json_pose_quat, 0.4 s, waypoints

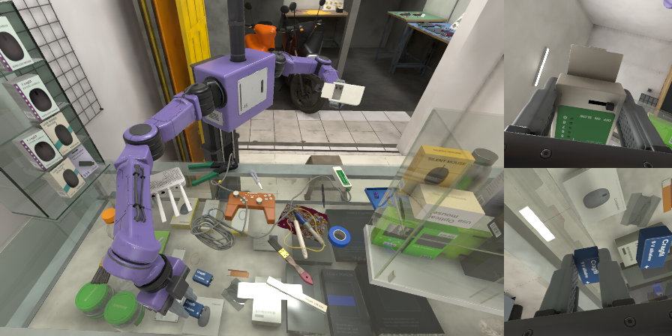R 480 -705 1024, 28 10 -96, -32 95 0, 25. L 463 61 1254, 20 -86 46, 10 -45 -89, 63. Base. Camera 716 -752 1608, -46 58 -67, 79 62 -1
{"right": {"position": [0.480, -0.705, 1.024], "rotation": [0.147, -0.159, 0.976, 0.026], "gripper": 0.025}, "left": {"position": [0.463, 0.061, 1.254], "rotation": [0.097, -0.060, 0.514, -0.850], "gripper": 0.063}, "base": [0.000, 0.000, 0.000]}

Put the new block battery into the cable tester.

{"right": {"position": [0.482, -0.632, 1.091], "rotation": [0.133, -0.267, 0.951, 0.076], "gripper": 0.016}, "left": {"position": [0.463, 0.061, 1.255], "gripper": 0.053}}
